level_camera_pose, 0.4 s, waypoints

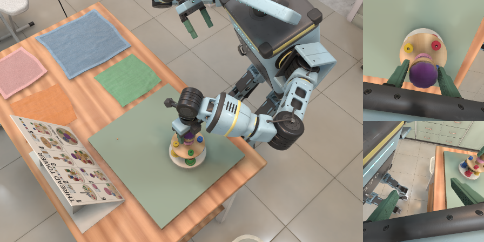R 85 928 963, 50 64 -58, -55 -28 -79, 110. L 29 1037 555, 0 100 0, 77 0 64, 58. Base. Camera 1202, 0 86 51, 100 0 0
R521732491550564442445472421110 L507759389500600500577500564058 B500500500

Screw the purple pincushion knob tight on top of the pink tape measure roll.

L507760389500600500497500600058
